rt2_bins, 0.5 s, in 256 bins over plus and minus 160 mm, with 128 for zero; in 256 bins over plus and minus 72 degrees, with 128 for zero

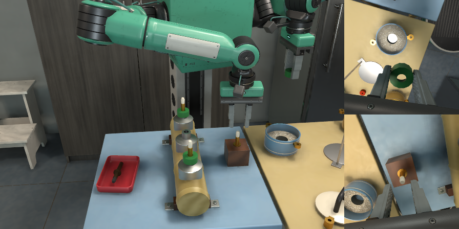R 541 -72 134, 0 1 -100, -34 -94 -1, 32. L 490 112 243, 0 0 -100, -99 14 0, 36. Camera 1273 -453 627, -84 21 -49, 27 96 -4

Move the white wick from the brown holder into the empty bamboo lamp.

0 128 126 95 128 128 128 182 128 128 128 128 128 128 195
